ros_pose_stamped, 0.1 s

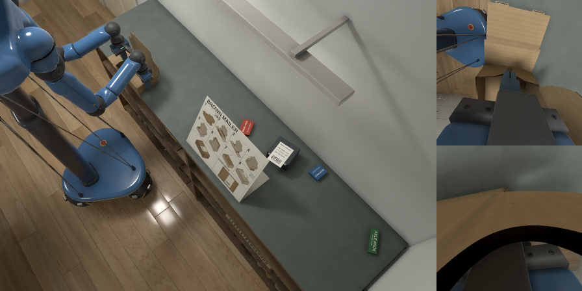R 450 -95 32, 0 1 -100, 4 -100 -1, 22. L 443 115 59, 1 0 -100, 100 3 1, 2. Base. Camera 79 -1269 1574, 26 37 -89, 79 -61 -2
right_pose: {position: {x: 0.4498, y: -0.0952, z: 0.0318}, orientation: {x: -1.000, y: -0.020, z: -0.002, w: 0.006}}
right_gripper: {position: 0.0220}
left_pose: {position: {x: 0.4432, y: 0.1151, z: 0.0585}, orientation: {x: 0.696, y: 0.718, z: 0.003, w: 0.005}}
left_gripper: {position: 0.0016}
base: {forward: 0.0000, left: 0.0000, turn_left: 0.000}

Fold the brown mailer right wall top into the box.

right_pose: {position: {x: 0.4499, y: -0.0997, z: 0.0292}, orientation: {x: -1.000, y: -0.019, z: 0.000, w: 0.001}}
right_gripper: {position: 0.0002}
left_pose: {position: {x: 0.4416, y: 0.1143, z: 0.0514}, orientation: {x: 0.696, y: 0.718, z: -0.001, w: 0.003}}
left_gripper: {position: 0.0070}
base: {forward: 0.0001, left: -0.0001, turn_left: 0.000}
